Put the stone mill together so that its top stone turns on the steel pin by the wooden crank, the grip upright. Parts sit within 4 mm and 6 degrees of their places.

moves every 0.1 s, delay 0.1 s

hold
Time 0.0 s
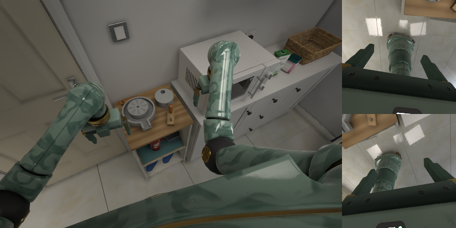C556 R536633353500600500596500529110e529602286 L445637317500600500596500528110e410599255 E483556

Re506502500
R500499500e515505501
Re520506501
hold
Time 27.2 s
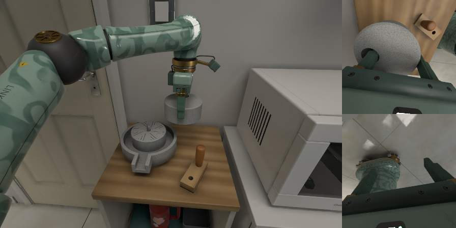C531 R594660247487597481584501446110e544620215 L507566365499600499482499402081e444517328 E532530

L456487495501497499500e456497492
L457496495501497499500e458503493
L460504495502497500500e461508493
L470511495502497500500e470510495
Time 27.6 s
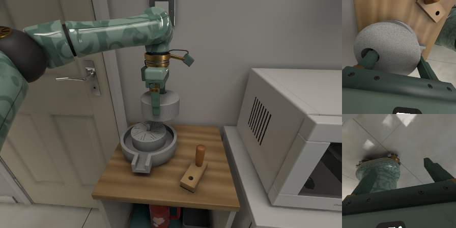C531 R594660247487597481584501446110e544620215 L487563364500600499487499401081e426517325 E532530

L483513497e481509497
L494506498e491504498
Le496500498
L500492498502499500500
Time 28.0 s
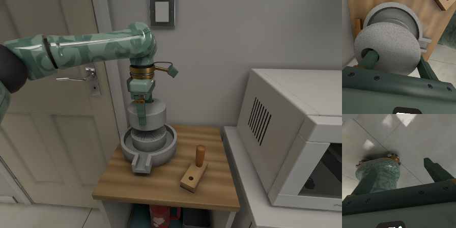C531 R595661247487597481585501447110e545620215 L478570363500600499490499401081e417521324 E532530

hold
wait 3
L500493498
L500492498502500500500
hold
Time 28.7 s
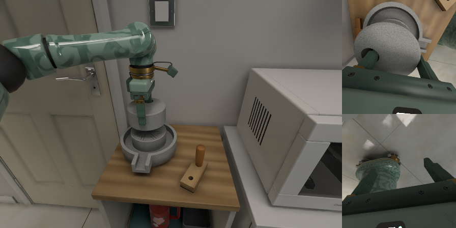C531 R594660247487597481584501446110e544620215 L478570363499600500491499400081e417521324 E532530

hold
L500493498
hold
L500496498502501499500
L499501498
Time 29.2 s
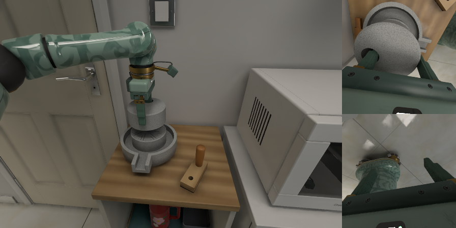C531 R594660246487597481584501446110e544620215 L478570362499600500491500400081e417521324 E532530

L499505498501501499500
L499505498
L500505498
L500505499
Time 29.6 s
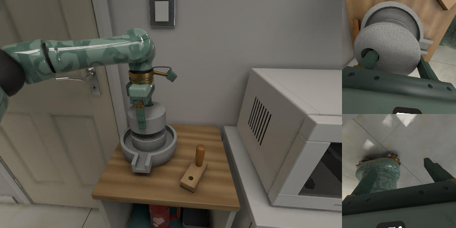C531 R594660246487597481584501446110e544620215 L478574362501600500489500401081e416523324 E532530

L500505499
L500505499
L500502498
L499497498
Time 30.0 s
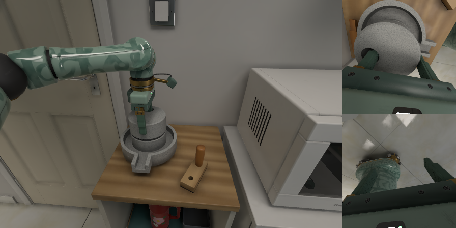C531 R594660247487597481584501446110e544620215 L478579362501600500489500401081e415525325 E532530

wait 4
L500494499
hold
hold
L499499499500500500515
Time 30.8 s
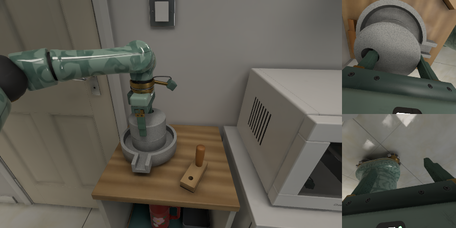C531 R594660247487597481584501446110e544620215 L478580362501600500489500401081e415526325 E532530

hold
hold
hold
hold
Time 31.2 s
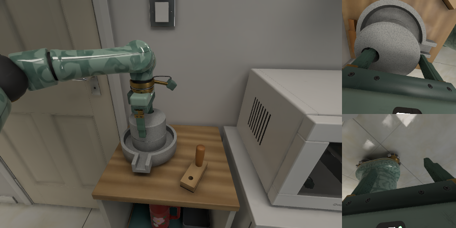C531 R594660247487597481584501446110e544620216 L478579363501600500489501401096e415526325 E532530

hold
L500500499
hold
hold
hold
